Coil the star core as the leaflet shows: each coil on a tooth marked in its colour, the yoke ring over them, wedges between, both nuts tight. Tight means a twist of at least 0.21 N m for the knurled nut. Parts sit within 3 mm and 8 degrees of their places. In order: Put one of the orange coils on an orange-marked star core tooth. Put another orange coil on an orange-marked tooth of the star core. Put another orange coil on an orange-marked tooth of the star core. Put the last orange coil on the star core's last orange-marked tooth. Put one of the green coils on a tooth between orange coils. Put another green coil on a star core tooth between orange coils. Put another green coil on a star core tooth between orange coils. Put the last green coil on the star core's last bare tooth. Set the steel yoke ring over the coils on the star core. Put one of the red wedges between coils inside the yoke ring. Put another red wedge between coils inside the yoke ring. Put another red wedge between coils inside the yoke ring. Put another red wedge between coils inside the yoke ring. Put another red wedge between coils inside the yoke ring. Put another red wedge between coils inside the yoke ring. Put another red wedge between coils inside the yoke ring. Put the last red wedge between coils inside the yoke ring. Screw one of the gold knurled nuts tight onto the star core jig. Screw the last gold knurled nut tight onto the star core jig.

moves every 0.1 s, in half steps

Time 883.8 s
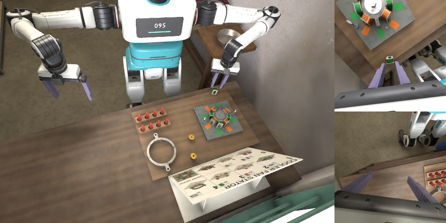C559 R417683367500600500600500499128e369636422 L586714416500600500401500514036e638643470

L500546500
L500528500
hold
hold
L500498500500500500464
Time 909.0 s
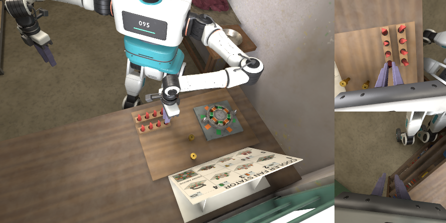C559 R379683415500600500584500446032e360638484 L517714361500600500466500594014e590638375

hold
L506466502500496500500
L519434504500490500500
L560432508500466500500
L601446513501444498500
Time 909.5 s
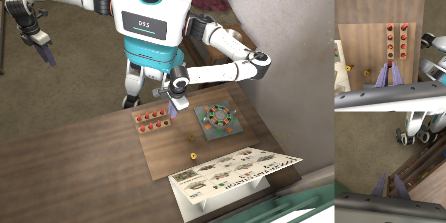C559 R379683415500600500584500446032e360638484 L526702362500600500449500586014e596635379

L623456516501432498500
L627460519501428498500
L627462519501428498500
L627466519502430497500
L629484518502428497500
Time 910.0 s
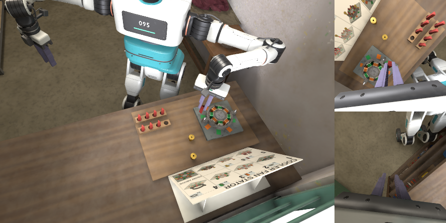C559 R379683415500600500584500446032e360638484 L557692367499600500409499542014e621639405

L631502519501428498500
L633514520501428498500
L628518517501432496500e522540597
L606516514501444496500
L576514510501458498500
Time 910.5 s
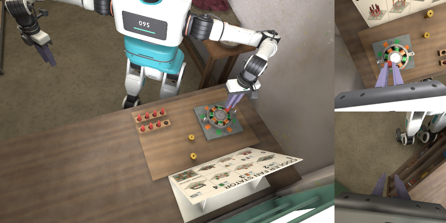C559 R379683415500600500584500446032e360638484 L592695372499600500403499477014e629649433

L543508506501478498500
hold
hold
L500500500501500498500
hold
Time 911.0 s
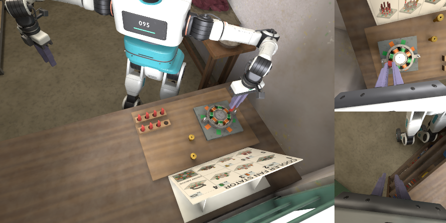C559 R379683415500600500584500446032e360638484 L595696373500600500404500471014e630650436

L500502500
L498514499
L500528497
L501536498
L500540500
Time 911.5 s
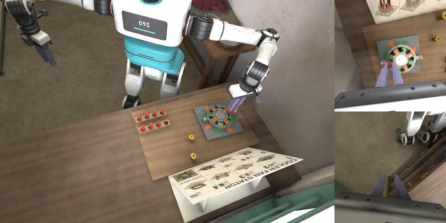C559 R379683415500600500584500446032e360638484 L595702372500600501404500471014e630649437

L500544500
L502544501
L500528500
hold
L500500500
hold
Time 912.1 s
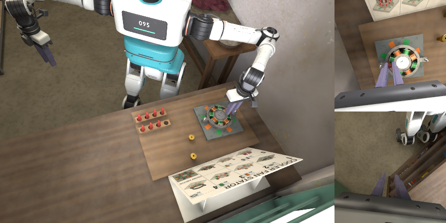C559 R379683415500600500584500446032e360638484 L595710372500600500404500471014e630649438

hold
hold
L500500500500498500510
hold
hold
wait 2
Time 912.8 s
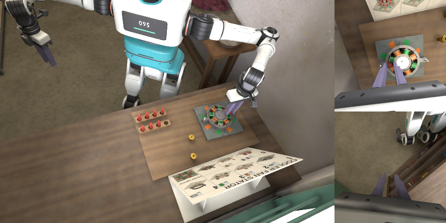C559 R379683415500600500584500446032e360638484 L595710372500600500405500470024e630649438

hold
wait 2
L493470500500504500506e501506496
L478446497500512500500e499504480
L439458489500530500500
L399484483500548500500
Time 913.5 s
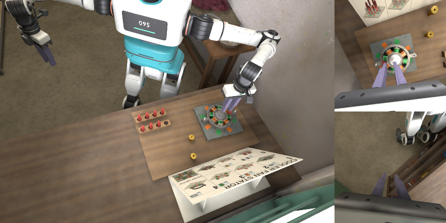C559 R379683415500600500584500446032e360638484 L586702371500600500401500486024e630648433

L382498480500558500500
L379502481500560500500
L379506481500560503500
L377506479500562503500
L377508479499562502500e433464394
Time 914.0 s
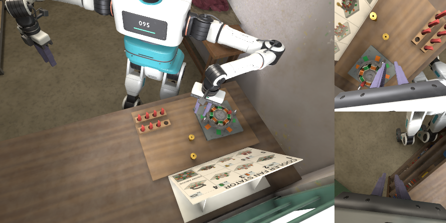C559 R379683415500600500584500446032e360638484 L553703365501600500410501543030e620640404

L377510479499560502500e422466398
L379510478500558503500
L377512479500560503500
L380514479500560503500
L386512481499556504500
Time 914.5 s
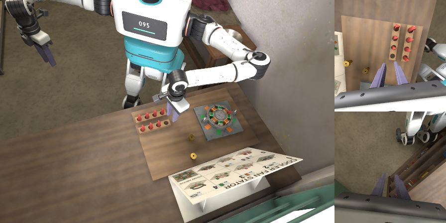C559 R379683415500600500584500446032e360638484 L520706360501600501447500585030e595634378

L406510485498546503500
L433506487499534502500
L464504492499518502500
hold
hold
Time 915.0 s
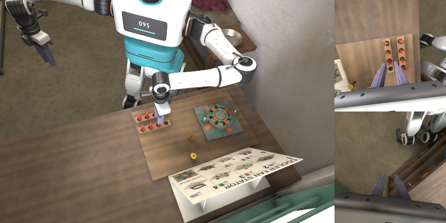C559 R379683415500600500584500446032e360638484 L508707358501600500466500594030e581634371

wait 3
L501500498
hold
L501498498
hold
hold
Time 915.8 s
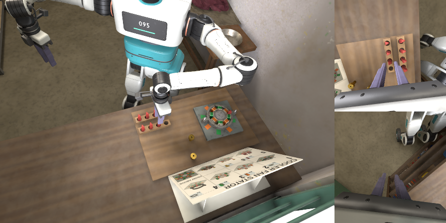C559 R379683415500600500584500446032e360638484 L508707358500600500465500594030e581634371

hold
L500516500
L500530500
L502534501
L502528501
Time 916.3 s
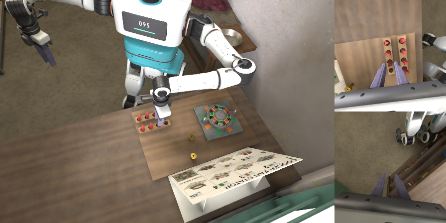C559 R379683415500600500584500446032e360638484 L508713358500600500465500594030e581636371

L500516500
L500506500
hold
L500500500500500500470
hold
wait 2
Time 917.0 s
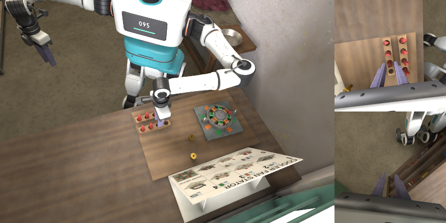C559 R379683415500600500584500446032e360638484 L508714358500600500465500594019e581637371

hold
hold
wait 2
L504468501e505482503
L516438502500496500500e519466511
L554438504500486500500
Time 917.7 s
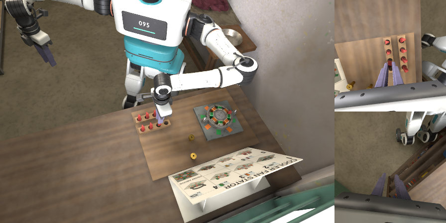C559 R379683415500600500584500446032e360638484 L509707358500600499464501593014e583634372

L596452507500476500500
L617462507502472501500
L622466508503472500500
L622468508502470497500
L623470509502470497500
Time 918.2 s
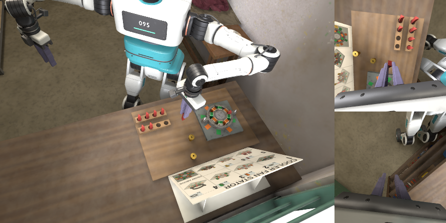C559 R379683415500600500584500446032e360638484 L539696359499600500442500581014e609634390

L623472509501470498500
L625478507501470498500
L625492507500470497500
L626504509500470497500
L625514507501472498500
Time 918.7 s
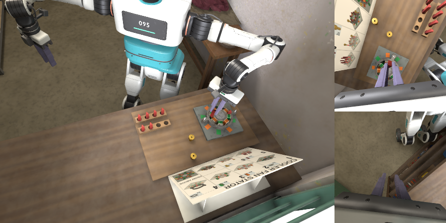C559 R379683415500600500584500446032e360638484 L573692362499600499421500562014e625642415

L616520506501472498500
L591518506501478496500e512524552
L564512503500486497500e506522533
L534506500501492498500e502512514
Le500500500
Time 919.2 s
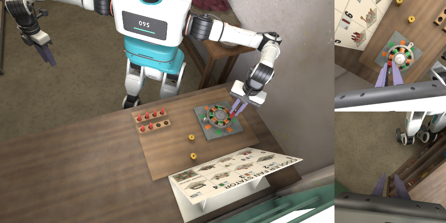C559 R379683415500600500584500446032e360638484 L595696363499600500412499547014e629648428

hold
hold
hold
hold
L498514499
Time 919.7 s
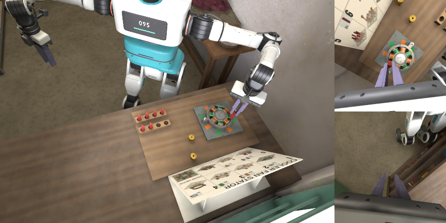C559 R379683415500600500584500446032e360638484 L595696363500600500412500547014e629647427

L498528499
L500538500
L500540500
L500542500497500500500
L502544501
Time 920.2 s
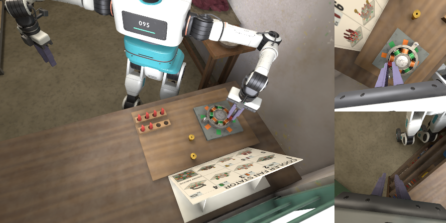C559 R379683415500600500584500446032e360638484 L595707363500600500412500547014e629648429

L502528501
hold
hold
L500500500500500500510
hold
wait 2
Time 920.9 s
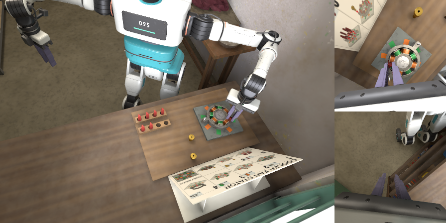C559 R379683415500600500584500446032e360638484 L595710363500600500412500547022e629648430

hold
hold
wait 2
L490470497500502500506
L471444496500506500500
L429456494500516500500
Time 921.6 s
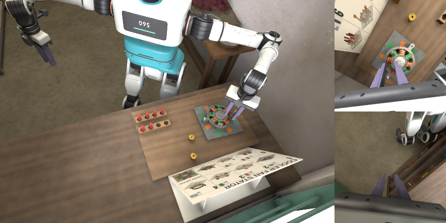C559 R379683415500600500584500446032e360638484 L590702363500600499413500550030e629647428

L390484489501524498500
L372502488501528498500
L369506488502528501500
L370506489500528503500e447468401
L369506488499528502500e437466402
